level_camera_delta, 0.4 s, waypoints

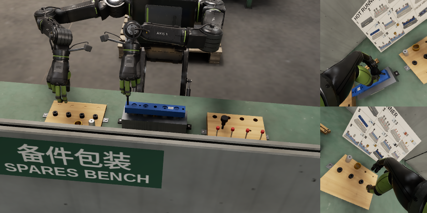R -334 941 1072, 0 100 0, -8 0 -100, 50, tips 15 14 124, 24 79 125, 6 80 125, -10 40 66, -21 39 59. L -90 886 1050, 4 100 2, 7 -3 100, 20, tips 16 -27 124, 24 -62 125, 6 -63 126, -10 -43 57, -21 -40 53. Base. Camera 1869, 3 68 73, 100 -4 0

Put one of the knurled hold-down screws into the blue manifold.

R500500500500500500501t500500500i500500500m500500500r500500500l501500499 L500509500500500500485t502482495i499507498m500508497r500500499l501500500 B500500500
